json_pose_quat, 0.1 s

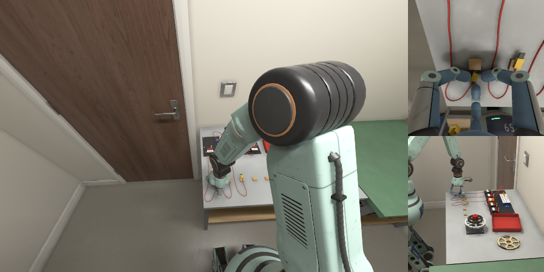R 324 121 5, 0 0 -100, -49 -87 0, 21, tips 0 -19 132, 16 9 133, -16 9 133. Base. Camera 51 205 688, 67 -4 -74, -6 -100 0
{"arm": {"position": [0.324, 0.121, 0.005], "rotation": [0.001, -0.968, 0.252, 0.000], "gripper": 0.021, "thumb": [0.000, -0.019, 0.132], "index": [0.016, 0.009, 0.133], "middle": [-0.016, 0.009, 0.133]}, "base": [0.000, 0.000, 0.000]}

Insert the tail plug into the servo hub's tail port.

{"arm": {"position": [0.323, 0.121, 0.001], "gripper": 0.022, "index": [0.016, 0.010, 0.132], "middle": [-0.016, 0.009, 0.132]}}
